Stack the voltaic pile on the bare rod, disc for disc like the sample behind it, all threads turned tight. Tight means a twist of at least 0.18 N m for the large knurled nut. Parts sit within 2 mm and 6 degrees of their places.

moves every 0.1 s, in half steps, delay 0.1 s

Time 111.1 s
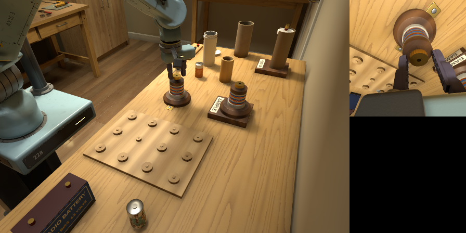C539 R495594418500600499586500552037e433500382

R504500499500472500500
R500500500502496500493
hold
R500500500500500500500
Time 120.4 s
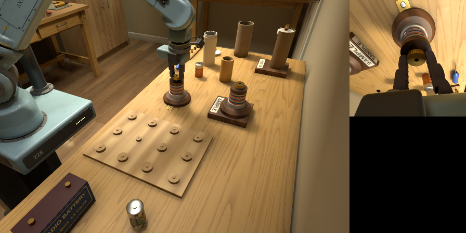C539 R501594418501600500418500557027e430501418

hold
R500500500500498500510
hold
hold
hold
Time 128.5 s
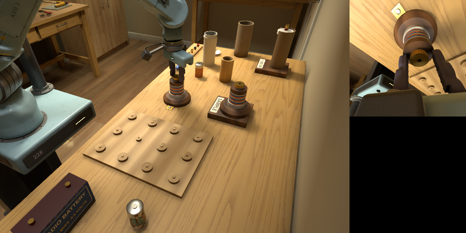C539 R495595423500600500570500429037e432499395

R493500485498392500500
R494502483500390500500
R499500484500390500500
R505500485500392498500
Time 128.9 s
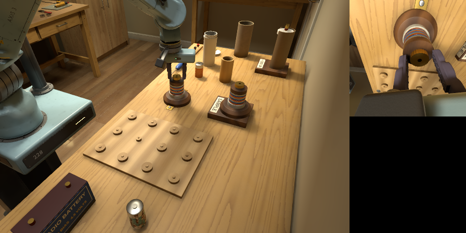C539 R494595420499600500600501503037e433499387

R510500488500394498500
R510500492500410500487
R508500498500448500500
hold
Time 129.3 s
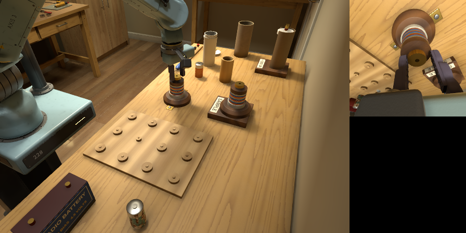C539 R495595418500600500574500567029e435502380

R500500500500498500493
hold
R500500500
R500500502500514500500
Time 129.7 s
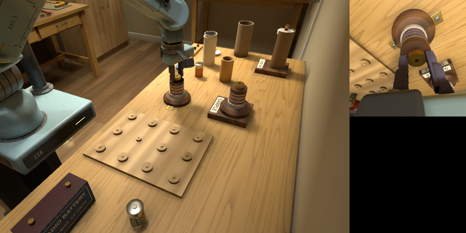C539 R496595418500600500572500569027e435502379

R497500507500556500500
R496500509500592500500
R496500511500606500500
R499500513500608500500
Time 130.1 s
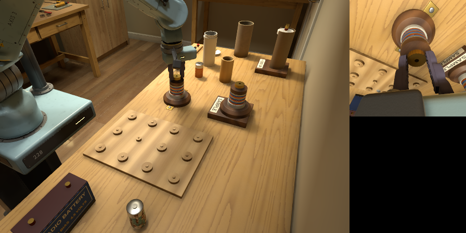C539 R495595419500600500596500528027e434501383

R501500512500610500500e496496529
R503500512502610502500e498498529
R506500511502610502500e497498533
R508502510500610500500e497498535
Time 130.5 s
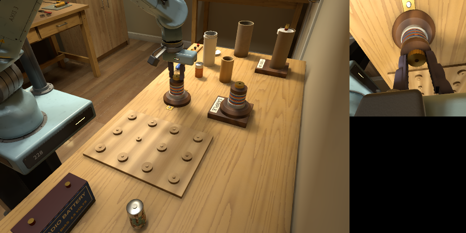C539 R495595422500600500587501450027e433499390

R510502508500610500500e499500535
R511502506502610502500
R511502504502610502500
R513502501500610502500
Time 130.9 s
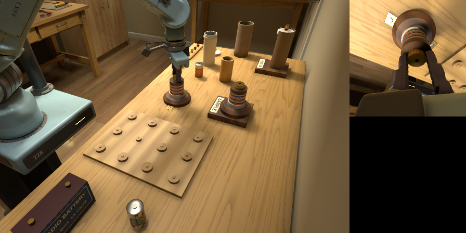C539 R497595423500600500522500403027e433499397

R512502499500610502500
R511502496502608500500
R511502494502610500500
R509502492502610502500
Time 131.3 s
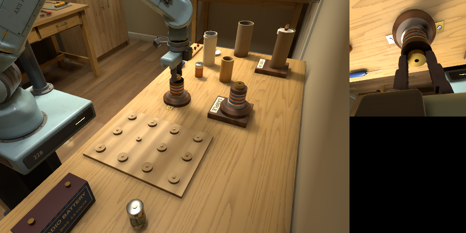C539 R500595423500600500445500417027e432500404

R506502491502610502500
R504502489500608502500
R502502489500610502500
R499502488500610500500
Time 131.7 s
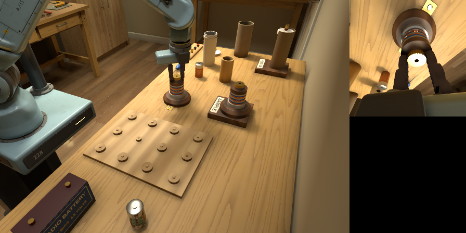C539 R501595421500600500401500484027e432501410

R497502488500610500500
R496502491502598502500
R497502495502556500500
R500502500500516500500
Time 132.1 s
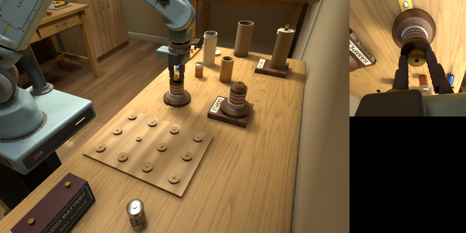C539 R501595418500600500416500554027e430501417

hold
hold
R500502502500500500510
hold
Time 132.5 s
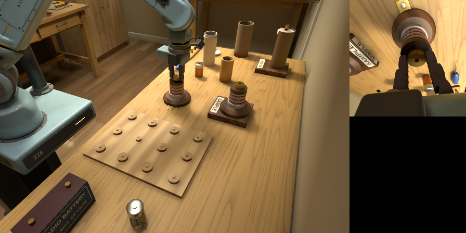C539 R501595418500600500417500557027e430501417

hold
hold
R500500502500484500500
R505500505500444500500
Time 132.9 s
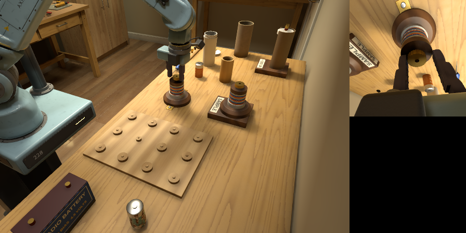C539 R501595418501600500417500556037e430501418

R510500510500408500500
R509500512500392498500
R501500514500392498500
R495498515500392498500
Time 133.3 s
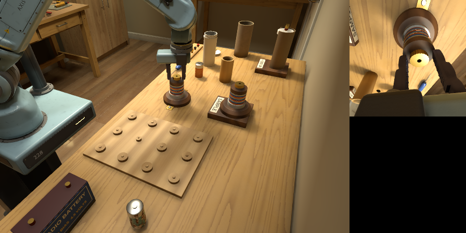C539 R502595420500600501400500492037e432501413

R495498513498390498500
R492500512498390498500
R488500513498390500500
R486500509500392500500
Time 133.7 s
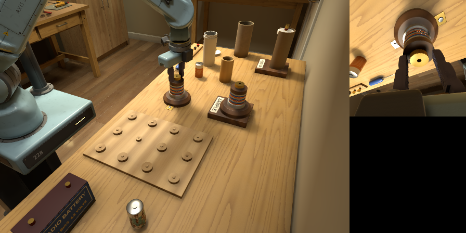C539 R501595423500600500438500422037e433500407

R485500505500392500500
R484500501500390498500
R484498499498390498500
R483500496498392500500
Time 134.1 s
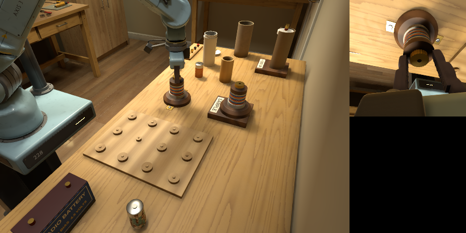C539 R497595424500600500515500401037e433500400

R486500493500392500500
R488502490500392500500
R489500488500392498500
R493500485498390498500
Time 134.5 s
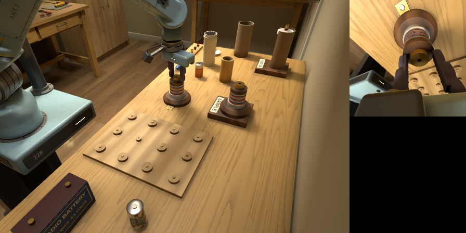C539 R494595423499600500582501443037e433499393

R494500483498392500500
R499500484500390500500
R503500485500392500500
R510500488500394500500
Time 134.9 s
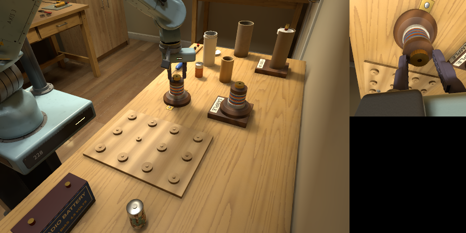C539 R494595419500600500598500521037e433500385

R512500491500406500487
R507500494500444500500
hold
R500500502500498500500
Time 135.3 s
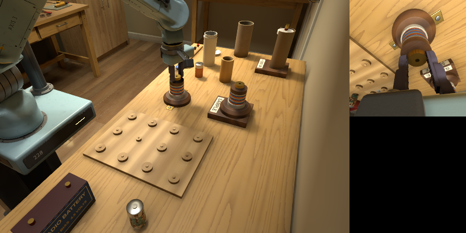C539 R496595418500600500572500569027e435503379

R498500502500510500493
R497500505500550500500
R494500509500590500500
R494500511500608500500
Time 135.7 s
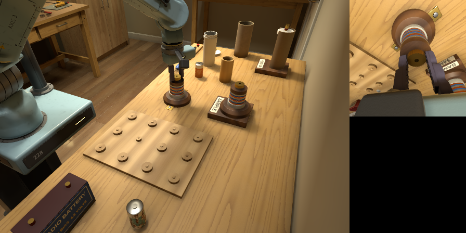C539 R495595418500600500587500549027e435502381

R497500513500610500500e494492530
R501500512502610500500e496494529
R503500514502610500500
R504500511500608502500
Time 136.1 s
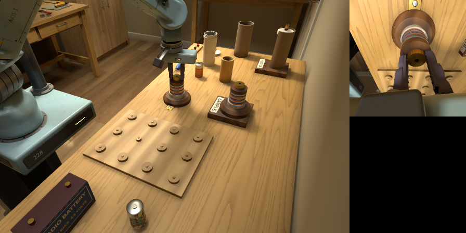C539 R495595421500600500595500470027e433500387

R506500511500608502500
R510500508502608500500
R509502506502608500500
R511502504502610502500
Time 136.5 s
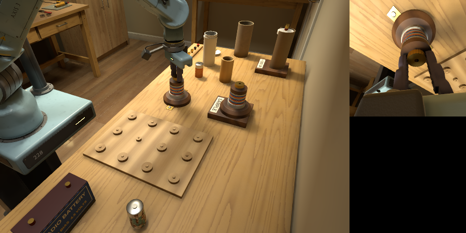C539 R497595423500600500544500410027e433499395

R513502501502612502500
R512502499502612502500
R511502496500608502500
R511502494502608502500
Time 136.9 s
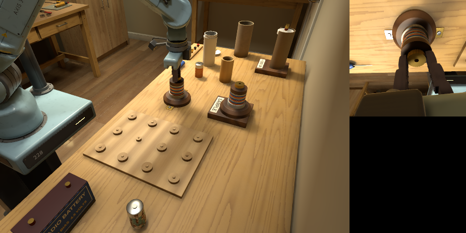C539 R499595423500600500464500407027e432499402

R509502492502612502500
R506502491502608502500
R506502489500608502500
R501502487500610502500
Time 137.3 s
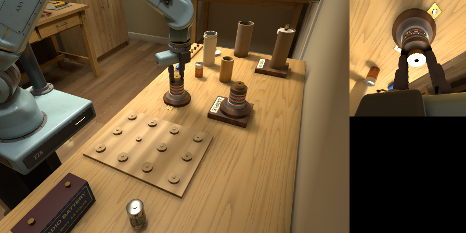C539 R501595421500600501407500462027e432500409

R499502488500610500500
R497502488500610500500
R496502489500600502500
R496502493502560502500
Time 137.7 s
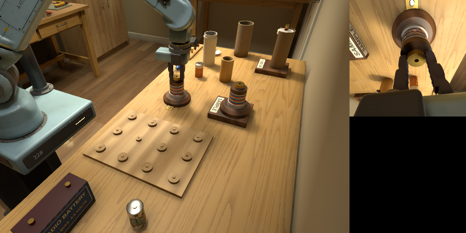C539 R501595419501600500409501541027e431501415

R498502498500522500500
R500502500
hold
R500502500500498500510
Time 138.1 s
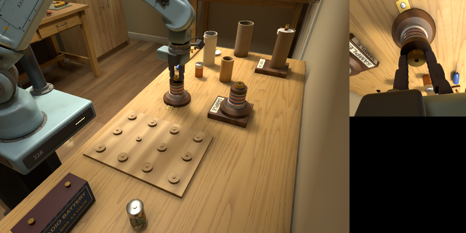C539 R501595418500600500418500557027e430501418

hold
hold
hold
R500500502500490500500
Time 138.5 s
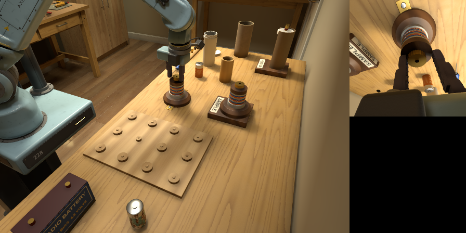C539 R501595418501600500417500556037e430501418

R505500505500450500500
R510500510500412500500
R509498512500394498500
R503498514500390498500
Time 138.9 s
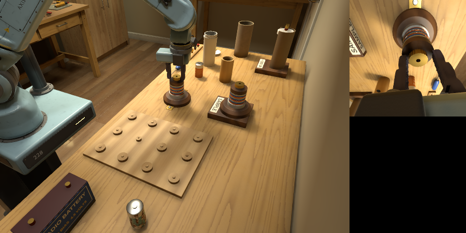C539 R502595420500600500401500515037e431501415

R497498515500392498500
R495500515498392500500
R493500514498394500500
R490500512500392498500
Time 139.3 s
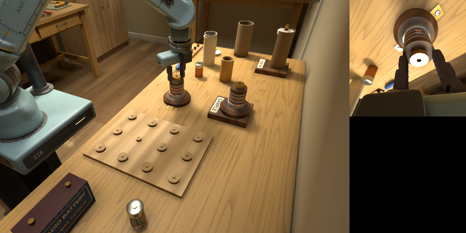C539 R501595423500600500421500439037e433501409

R485500507500392498500
R483500506498390498500
R484500503498394500500
R485500499500394500500
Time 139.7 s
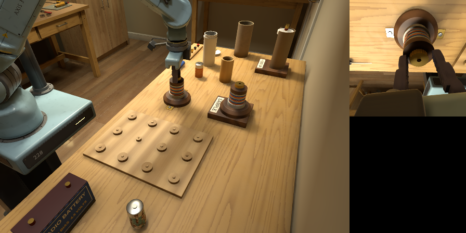C539 R498595424500600500490500401037e433500403

R485500495500394500500
R484500493500392498500
R486500491498390498500
R489500488498392500500
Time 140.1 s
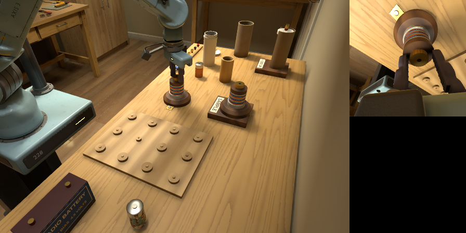C539 R495595423500600500565500424037e432499395

R493500487498392500500e505504456
R495502485500394500500
R499500484500394500500
R501500485500394500500
